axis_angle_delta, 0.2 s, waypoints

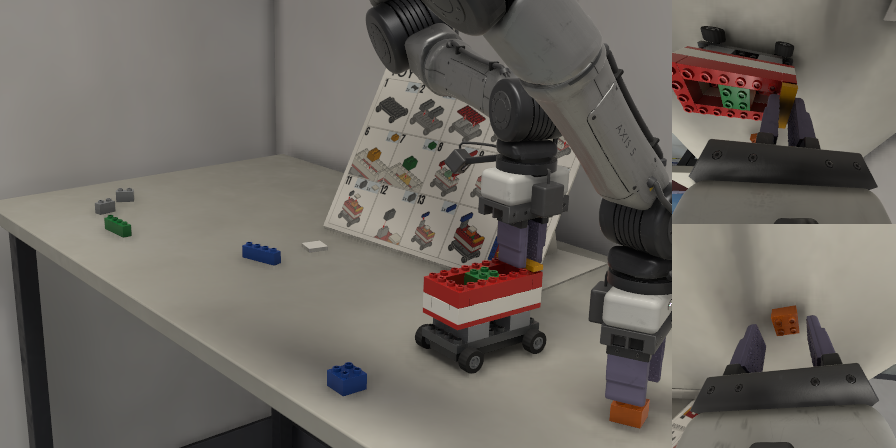R 497 -178 45, 0 0 -100, -30 -95 0, 52. L 371 -4 113, 0 1 -100, 69 72 0, 15. Base. Camera 404 -1137 488, -21 93 -29, 97 22 0

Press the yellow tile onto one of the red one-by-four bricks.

right position: 0.0 0.0 0.0
left position: 0.0 0.0 0.0; gripper: 3.8
base: 0.0 0.0 0.0
